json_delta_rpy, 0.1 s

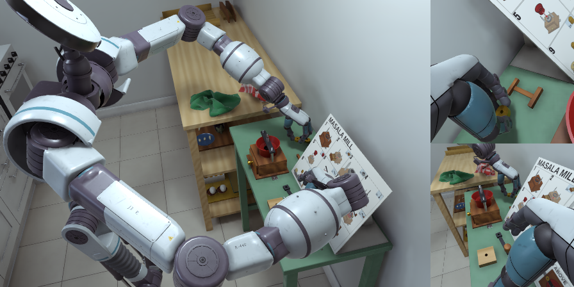R 676 -87 192, -54 19 -82, 34 94 0, 119, tips 21 -14 152, 30 130 154, 6 130 154. L 738 356 69, 1 0 -100, -94 34 -1, 16, tips 22 -40 152, 33 -76 154, 8 -76 154. Base. Camera 516 -918 1111, -8 77 -63, 99 2 -11

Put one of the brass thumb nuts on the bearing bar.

{"left": {"position": {"x": -5.3, "y": -6.2, "z": 22.2}, "rotation": {"roll": 0.0, "pitch": 0.0, "yaw": -1.0}, "grip": 0.01}}
